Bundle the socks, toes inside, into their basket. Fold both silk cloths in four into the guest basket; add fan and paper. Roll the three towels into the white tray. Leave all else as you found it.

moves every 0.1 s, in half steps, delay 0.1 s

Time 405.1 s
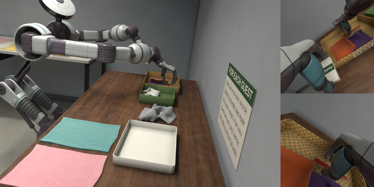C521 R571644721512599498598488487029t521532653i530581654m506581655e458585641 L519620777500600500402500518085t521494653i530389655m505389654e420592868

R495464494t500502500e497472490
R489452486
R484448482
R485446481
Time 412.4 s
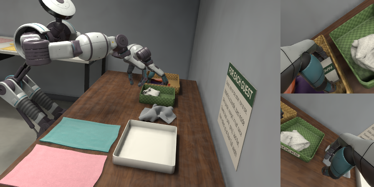C521 R507619617500600500599500486026t521535653i530581654m506581655e388573551 L545649697500600500401500514084t522494653i530389655m505389654e469611804

hold
hold
L500502500
hold
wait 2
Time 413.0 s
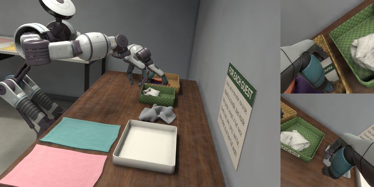C521 R507619617500600500599500486026t521535653i530581654m506581655e388573551 L545650697500600500401500514084t522494653i530389655m505389654e469612804

L500502500
hold
hold
Lt499487500
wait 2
L500502500
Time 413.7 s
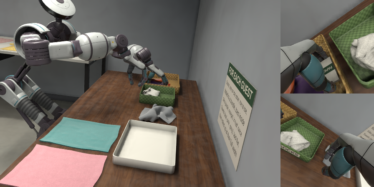C521 R507619617500600500599500486026t521535653i530581654m506581655e388573551 L545650697500600500401500514084t521494653i530389655m505389654e469612804

L500504500
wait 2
L500502500t500493500i500504500m500503500
Lt501500500i500501500m500501500
Lt500501500i500499500m500499500
hold
Lt499500500i500499500m500498500
Li500498500m500498500
Lt500504500i500494500m500494500
Lt500507500i500493500m500492500
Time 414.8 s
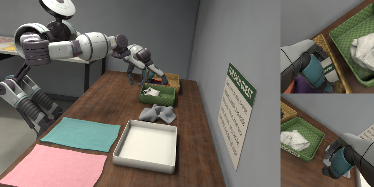C521 R507619617500600500599500486026t521535653i530581654m506581655e388573551 L545650697500600500401500514089t521497653i530387655m505388654e469612804

Li500496500m501491501
Lt500503500
L500500500m501496501
L502492499t500499500
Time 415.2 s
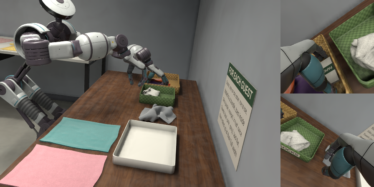C521 R507619617500600500599500486026t521535653i530581654m506581655e388573551 L545650697501600500401501514103t521503653i530381655m506380655e469612804

L502484499
L502478499m500502500
L500476500m499503500e503482500
L498476501m499504500
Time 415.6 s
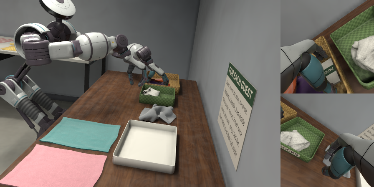C521 R507619617500600500599500486026t521535653i530581654m506581655e388573551 L545647696500600500401500514102t521502653i530381655m506379655e469610803

L498472501
L496460505
L493440508
L491428512
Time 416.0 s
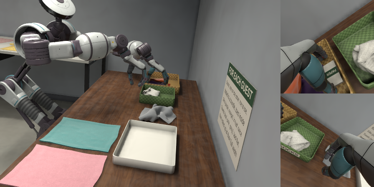C521 R507619617500600500599500486026t521535653i530581654m506581655e388573551 L544638697500600500401500514100t521502653i530381655m505382655e470606804

R500498500 L490426510e505462506
L490428510e505460506
L492434509e505462504
L495458506e502480503
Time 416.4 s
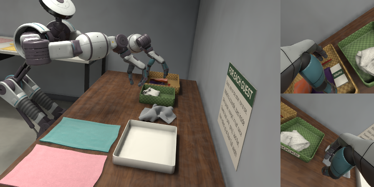C521 R507619617500600500599500486026t521535653i530581654m506581655e388573551 L542624700500600500401500514100t521502653i530382655m505382655e471599806

hold
L500500500
hold
R498502504t500501500i500499500m500499500 L496500501t500497501i500501500m500501500
